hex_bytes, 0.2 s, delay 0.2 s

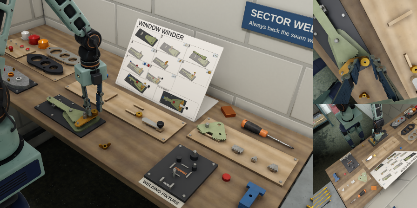R -201 736 1008, 0 100 0, 80 0 60, 31. Base. Camera 798, 2 58 82, 100 -4 0

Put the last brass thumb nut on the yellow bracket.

7CA85C7067FE8035E0AF4800800800
